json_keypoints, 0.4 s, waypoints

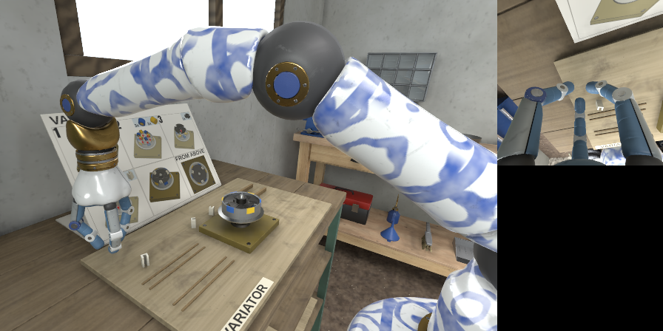R 643 155 56, 0 0 -100, -73 -69 0, 22, tips 0 -19 147, 16 10 146, -17 9 146. Base. Camera 218 374 356, 49 -81 -32, -85 -53 5
{"arm": {"points": [643.0, 155.1, 175.7, 658.2, 169.8, 55.7, 627.4, 140.8, 55.7], "thumb": [0.0, -19.3, 146.5], "index": [16.4, 9.5, 146.2], "middle": [-16.9, 9.4, 146.0]}, "base": [0.0, 0.0, 0.000]}

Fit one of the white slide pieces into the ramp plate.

{"arm": {"points": [611.7, 145.2, 186.2, 627.8, 159.1, 66.2, 595.3, 131.8, 66.2], "thumb": [0.0, -19.6, 146.4], "index": [16.6, 9.8, 146.3], "middle": [-17.1, 9.8, 146.1]}, "base": [0.0, -0.2, 0.000]}
